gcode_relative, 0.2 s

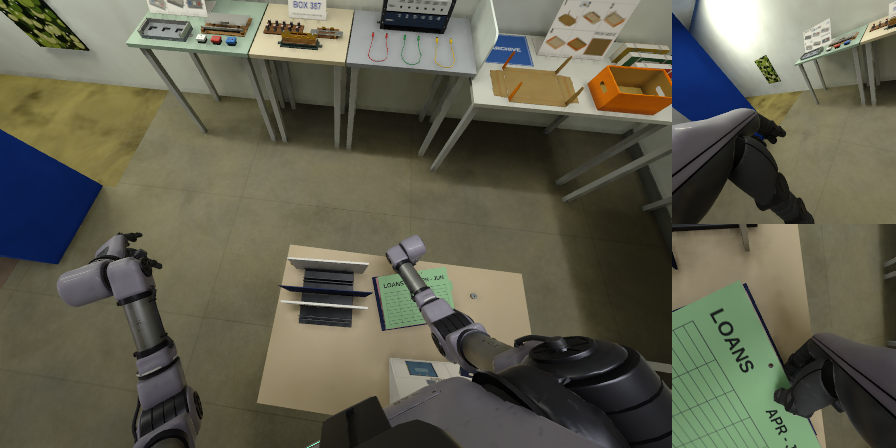R 232 -376 838, -73 -25 -64, 64 7 -76, 1, tips 14 41 123, 21 57 126, 5 57 127, -12 43 55, -28 40 51. L 575 432 1166, 14 -6 -99, -92 -39 -11, 96, tips 15 12 123, 26 -105 124, 5 -106 125, -16 -106 122, -40 -102 103. Base. Camera 212 -21 1820, 34 -14 -93, -37 -93 0

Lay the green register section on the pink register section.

T1 G91 G1 X0.7 Y-0.6 Z-2.8 A0.6 B-0.7 C0.3 S0.0
T1 M100 (thumb) 0.4 -1.5 0.8
T1 M100 (middle) 0.0 -1.3 -0.3
